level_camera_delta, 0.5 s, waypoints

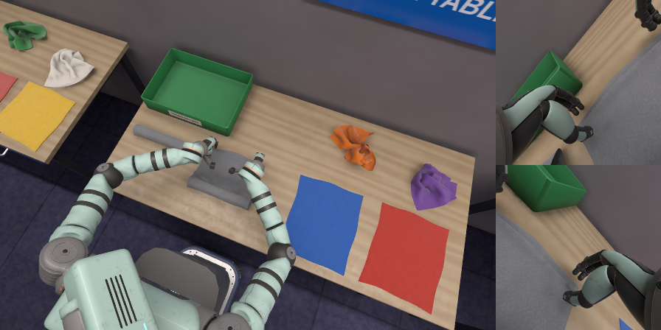R 37 1084 391, 0 100 0, 39 0 92, 32, tips 12 17 104, 19 61 106, 3 62 106. L -154 1084 460, -1 100 0, -38 0 -92, 32, tips 12 -17 104, 19 -62 106, 3 -61 106. Base. Camera 1122, 0 94 34, 100 0 0

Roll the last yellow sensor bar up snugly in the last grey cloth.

R500526500500500500498t500500500i499500500m500499499 L501526500500500500498t501500501i499501500m500501500 B500500500
